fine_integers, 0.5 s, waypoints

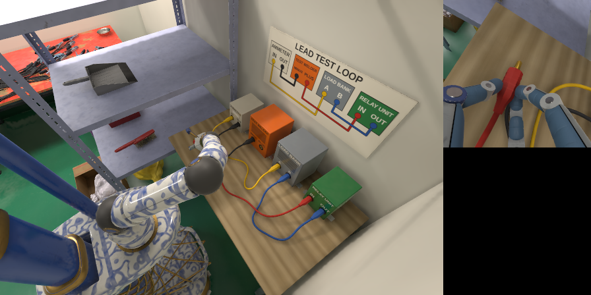R 465 268 878, 2 64 -77, 100 -3 0, 10, tips 0 -30 145, 4 1 147, -5 1 147. Base. Camera 247 -379 1708, 29 54 -79, 85 -52 -5
46548,26786,87765,-18495,-17911,-6776,1041,0,-2995,14507,444,138,14667,-484,130,14693,0,0,0

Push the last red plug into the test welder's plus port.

50158,21508,88646,-22016,-14591,-7980,4059,0,363,12672,-3485,-2067,10077,3518,-2071,10060,22,-3,-2
